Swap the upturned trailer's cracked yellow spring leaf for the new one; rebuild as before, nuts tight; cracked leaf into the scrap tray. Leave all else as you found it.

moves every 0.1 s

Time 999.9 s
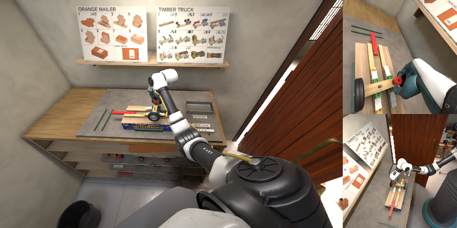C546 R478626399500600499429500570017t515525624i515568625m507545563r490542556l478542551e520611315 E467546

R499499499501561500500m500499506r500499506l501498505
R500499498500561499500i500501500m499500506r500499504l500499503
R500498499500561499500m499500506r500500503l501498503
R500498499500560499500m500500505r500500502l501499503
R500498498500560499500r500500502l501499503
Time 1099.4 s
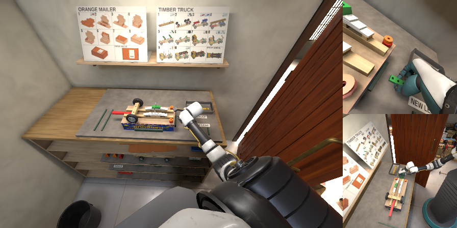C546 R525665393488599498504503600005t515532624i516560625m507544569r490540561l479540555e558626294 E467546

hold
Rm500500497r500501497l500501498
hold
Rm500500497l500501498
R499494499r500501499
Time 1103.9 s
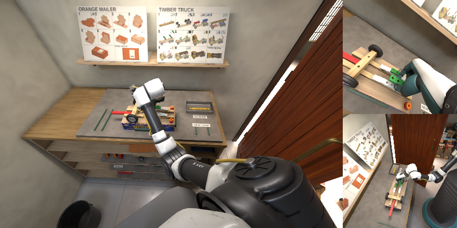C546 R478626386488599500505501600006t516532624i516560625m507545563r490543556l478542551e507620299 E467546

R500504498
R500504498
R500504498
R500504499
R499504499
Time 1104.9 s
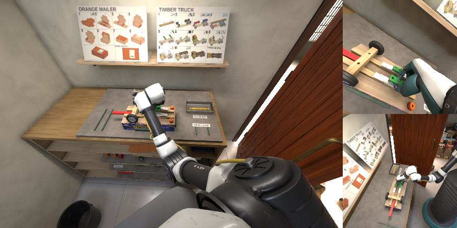C546 R478632386488599500505501600006t516532624i516560625m507545563r490543556l478542551e508622297 E467546

R500504499
R500504498
R500504498
R499504498
R499504499
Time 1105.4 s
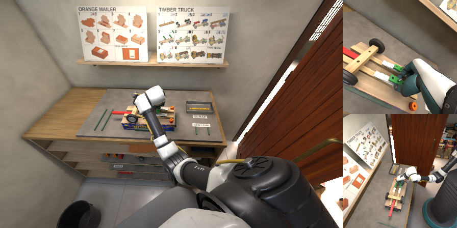C546 R478635386488599500505501600006t516532624i516560625m507545563r490543556l478542551e509622296 E467546

R499504499
R500504499
R500504499
R500503498
hold
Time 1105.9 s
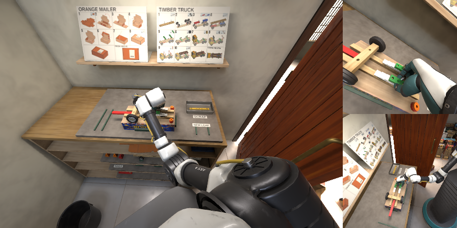C546 R478637386488599499505501600006t516532624i516560625m507545563r490543556l478542551e509623295 E467546

hold
hold
Rt501506499i501495499
Rt500499500i500499500
R500498499t500498500i500502500
Rt500496500i500504500
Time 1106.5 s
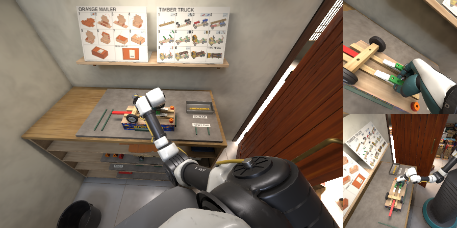C546 R478637386488599500505501600009t516529625i516562626m507545563r490543556l478542551e509623295 E467546

Rt500497500
Rt500498500i499503500m500500502r500499501l500499501
Rm500499505r500497503
Rm500500505r500498506l500499504
Ri500501500m500499506r500499506l501498506
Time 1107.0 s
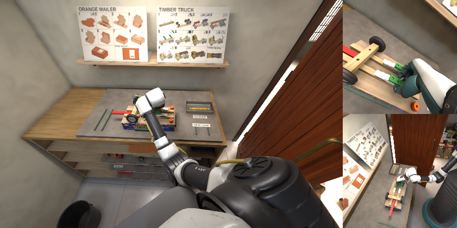C546 R478637386488599500505501600013t515527624i515566626m507544568r490540561l478541554e509623295 E467546

Rm499501504r500500503
R499494499m499500502r500500502l500500503
R499488498m500500502r500500502l500500502
R499477498m500500502
R500467499m500500502r500500502l501500501
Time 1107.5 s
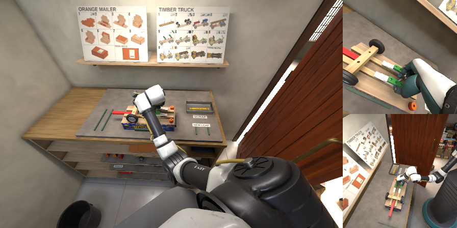C546 R478633386489599499505501600013t515527624i515566626m506544572r490540564l478539559e508622296 E467546

R498462500500498500500t500494500i500506500m500500502l501500501
R495463500500493499500
R489472501501486497500
R483483502502478495500
R476493503503470493500
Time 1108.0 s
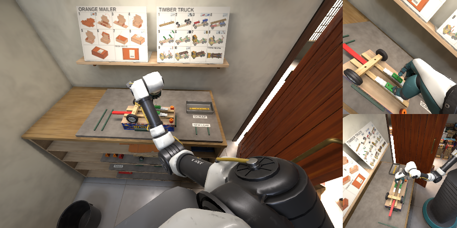C546 R474619387492600499488500599022t515521624i515572626m506544574r490540566l479539559e504616302 E467546

R470497504504462492500
R467498505504458491500
R467498505504457491500
R467498505505457491500
R467499505505456491500
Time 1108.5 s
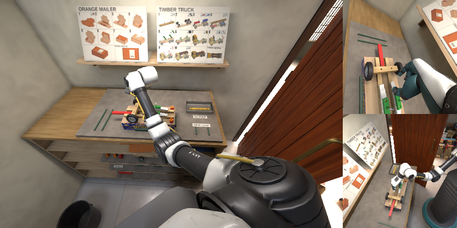C546 R458619390508599507423502563022t515521624i515572626m506544574r490540566l479539559e500608308 E467546

R467499504504458491500
R469498504504460492500
R473502503503464493500
R478510502503470494500
R485520501502479496500
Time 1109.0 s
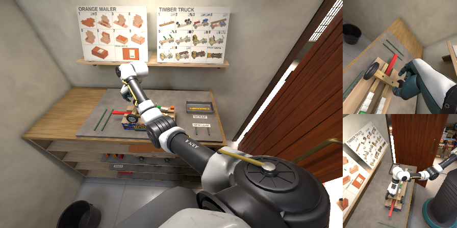C546 R445622393514597519401512508022t515521624i515572626m506544574r490540566l479539559e494594316 E467546

R492529499
R498530499501497500500
R500525498
R500514499
R500506498
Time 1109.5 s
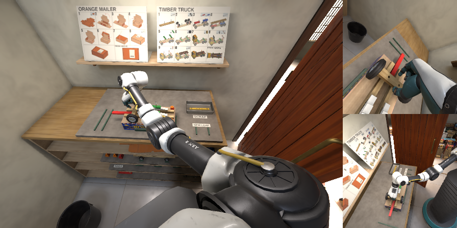C546 R444633393513597520401513503022t515521624i515572626m506544574r490540566l479539559e494595316 E467546

hold
hold
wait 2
R500504499500501499500
R500510499500503499500
R499513499
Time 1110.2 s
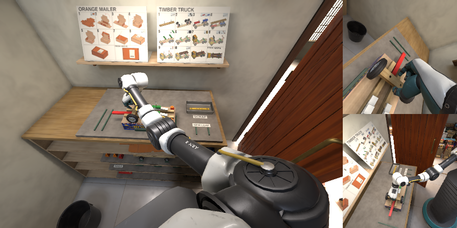C546 R444636394514597520401514504022t515521624i515572626m506544574r490540566l479539559e494595315 E467546

R499512498t500506500i500494500
R500507498
Rt500506500i500494500
Rt500505500i500494500
Rt499500500i500498500
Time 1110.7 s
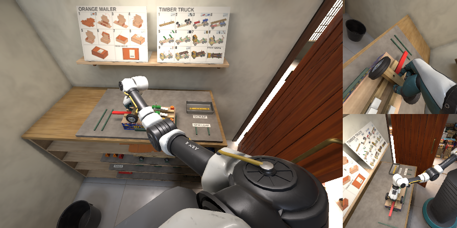C546 R444640394514597520401514505013t515527625i515566626m506544574r490540566l479539559e495596315 E467546

Rt500507498i501491497m500500499r500500499l500500499
Rt501515495i502485494m500500497r500500497l500500497
Rt502521493i503481493
Rm500500497r500500497l501500497
Rm500500497r500500497
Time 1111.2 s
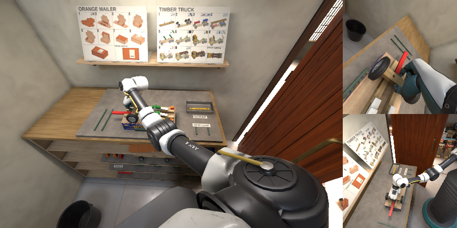C546 R444640394514597520401514505010t515529624i516564625m506544571r490540562l479540556e495596315 E467546

Rm500500497l501501498
Rm500500497r500501497l500501498
hold
Rm500500497r500501497l500500498
hold
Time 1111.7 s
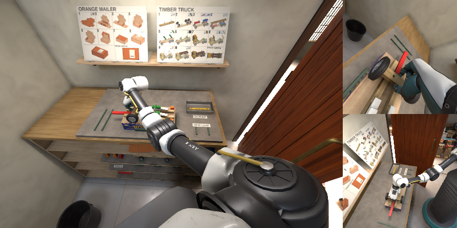C546 R444640394514597520401514505010t515529624i516564625m507544566r490541558l479541553e495596315 E467546

Rm500500497r500501498l500501498
R500494498
R500487499
R499476499m500501499r500501499
R499465499
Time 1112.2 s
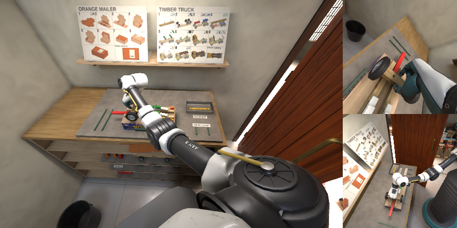C546 R444634394514597520401514505010t515529624i516564625m507545563r490542556l478542551e494595315 E467546

R504460497
R513462497500500501500
R524472497500500502500
R534484497500500504500
R545494497500500505500
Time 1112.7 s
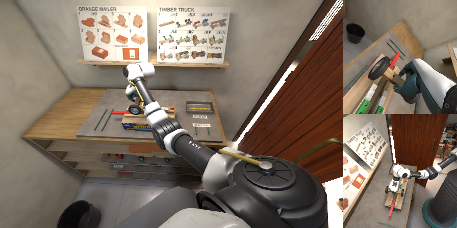C546 R454621393510597520401510505011t515529624i516564625m507545563r490542556l478542551e499598317 E467546

R553497496500500506500
R554498495500499506500
R547499495500499506500
R535500496500499504500
R521502498500500502500
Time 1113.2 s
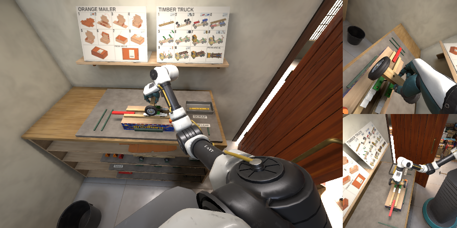C546 R475622392501598521400501504011t515529624i516564625m507545563r490542556l478542551e521609318 E467546

R510502498500500501500
hold
hold
R500498499
hold
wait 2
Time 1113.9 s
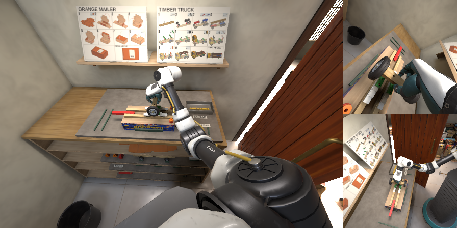C546 R477623392501598521400500504011t515529624i516564625m507545563r490542556l478542551e525610318 E467546

hold
hold
Rt503519494i502482494r499501500
hold
hold
hold
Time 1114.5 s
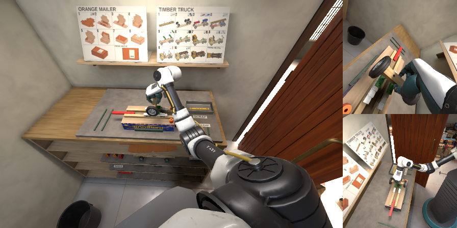C546 R477623392501598521400500504011t517529624i515564625m507545563r490543556l478542551e525610318 E467546

hold
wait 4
R500499498500499501500
R500500498501499501500
R501501499
R500501499501499500500
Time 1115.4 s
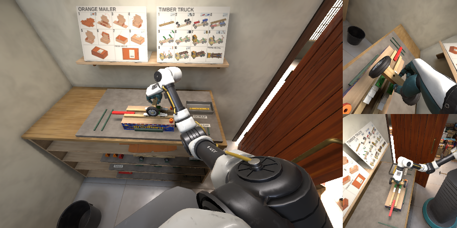C546 R477623392500598521400499503011t517529624i515564625m507545563r490543556l478542551e526611317 E467546

R500501499501498500500
R500501498t501519494
R500501498
R500502498
R499502498
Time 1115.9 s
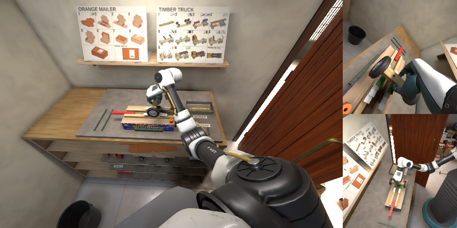C546 R478625392499598522400499502011t516529624i515564625m507545563r490543556l478542551e526611317 E467546

R499503498
R499503499
R500504499
R500504498
R500504498
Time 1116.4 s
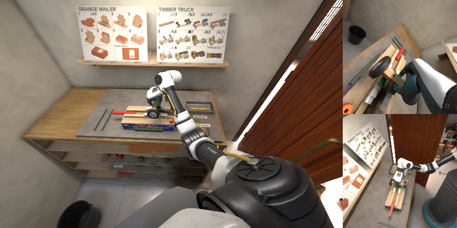C546 R478628392499598522400499502011t516529624i515564625m507545563r490543556l478542551e526612316 E467546

R500503498
R500503499t500519494
R499504498
R499504498
R500504498
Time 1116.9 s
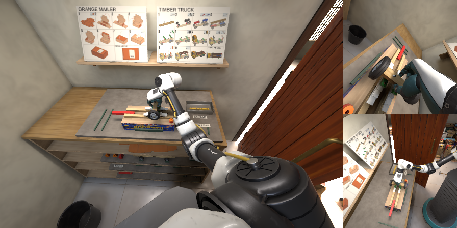C546 R477631392499598522400499502011t515529624i515564625m507545563r490543556l478542551e527613315 E467546

R500503499
R500503499
R499503499
R500503498
R500502498
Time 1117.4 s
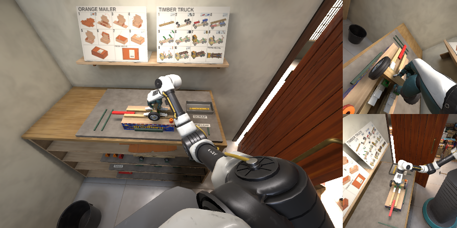C546 R477633392499598522400499502011t515529624i515564625m507545563r490543556l478542551e527614315 E467546

hold
hold
hold
Rt500510498i501490498
Rt500499500i500499500
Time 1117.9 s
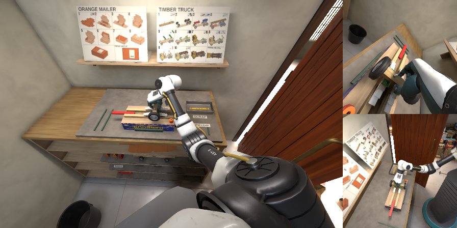C546 R478634392499598522400499502011t515528624i515565625m507545563r490543556l478542551e527614314 E467546

Rt500498500i500502500
Rt500496500i500504500
hold
R499499499m500500501
Rm500499505r500500503l500498504
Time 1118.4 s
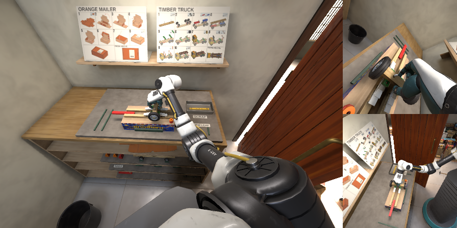C546 R477634392499598522400499502017t515524624i515569626m507545564r490543556l478541551e527614314 E467546

Rt500499500i500501500m500498507r500499504l500499503
Rm500499508r501496505l501498504
Rr500498505l501498503
R500493498r500500504l501499503
R500486498m500500502r500501503
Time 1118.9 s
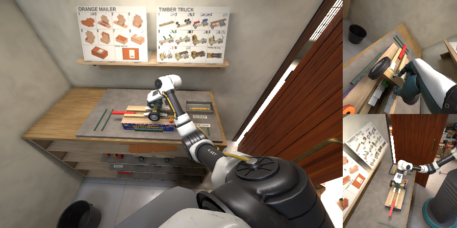C546 R477633392499598522400499502018t515524624i515570626m507544572r490540563l479538557e527614314 E467546

R500476499r500500502l500500502
R501468499r500500502
R506467502499502500500l500500501
R514473506496505501500r500500501
R524482512494508501500
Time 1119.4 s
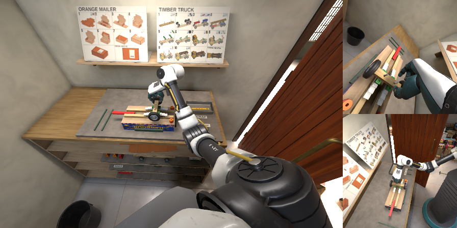C546 R480621393500598520400499505018t515524624i515570626m507543574r490541566l478539559e528609319 E467546

R534491518491510501500
R540497521490512501500
R541499522490513501500
R536506519491511501500
R528517514493509501500
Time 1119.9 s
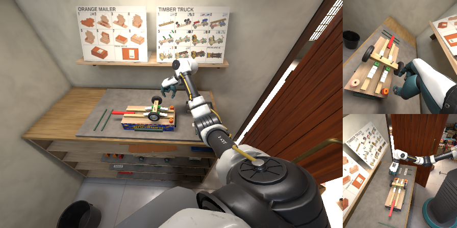C546 R499621403500600503403499525018t515524624i515570626m507543574r490540566l478539559e539601326 E467546

R518528508496506500500
R508536502498503500500
R501536499
R499529498
R499517498
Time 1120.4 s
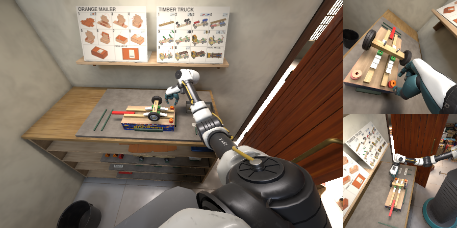C546 R503637405500600499404500529018t515524624i515570626m507543574r490540566l478539559e541603324 E467546

R500506499
hold
hold
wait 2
R500504498
R499510498
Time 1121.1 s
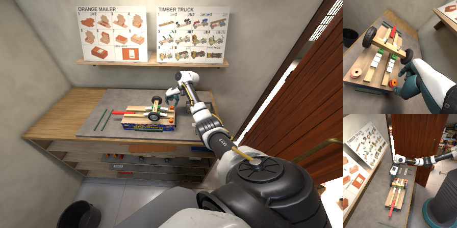C546 R503639405500600500404500529018t515524624i515570626m507543574r490540566l478539559e541604324 E467546

R499514498
R500512499t500505500i500494500
R500507498
Ri500494500
Rt501500500i500498499
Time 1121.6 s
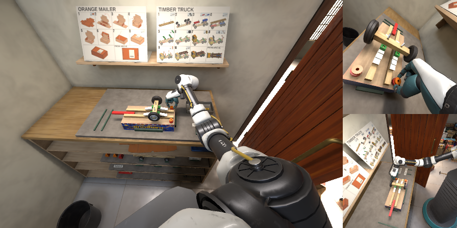C546 R503644405500600500404500529010t515528624i515564626m507543574r490540566l478539559e540605323 E467546

Rt501503499i501495498r500500499
Rt501506499i501494498m500500497r500500497l501501498
Rt501507498i501493498
Rt500507498i501493498m500500497r500500497l501501497
Rt500508498i501492498m500500497r500500497
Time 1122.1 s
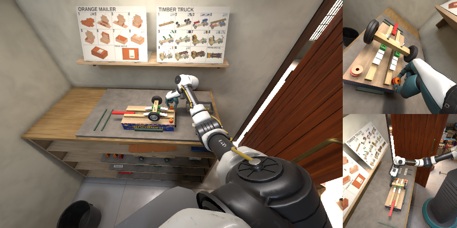C546 R503644405500600500404500529008t515529624i516562625m507544570r490541563l479540556e540605323 E467546

Rt500509498i501490498m500500497r500500497l500500498
Rm500500497r500500497l500500498
R500498499t501510498m500500497l500501498
Rm500500497r500501497l500501498
hold
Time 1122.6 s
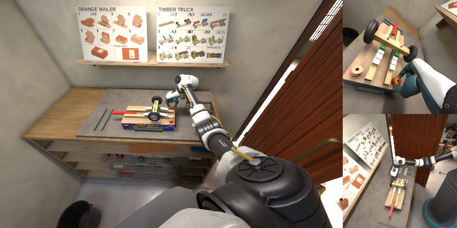C546 R503644405500600500404500529008t515530624i515561625m507544566r490541558l478541553e540605323 E467546

Ri502490497m500500497r500501498l500501498
hold
R500494498
R500488498m499501499r499501499
R500478498
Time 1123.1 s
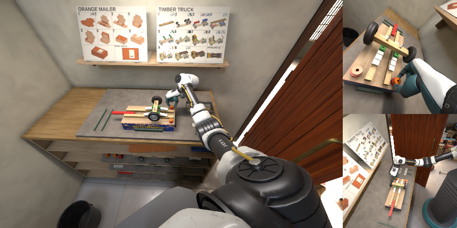C546 R503642405500600500404500529008t516530624i516562625m506544563r490542557l478542551e541605323 E467546

R499467499
R497460498
R494460497
R486465495
R476475492
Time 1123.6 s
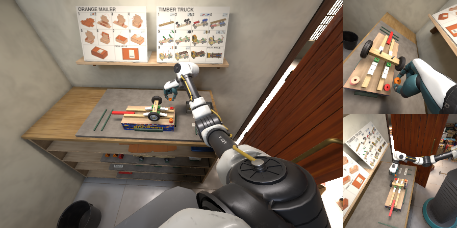C546 R499625404500600500404500529008t516530624i516562625m506545562r490542556l478542551e540601326 E467546

R466485489
R459494487
R458497488
R461498489
R471499491
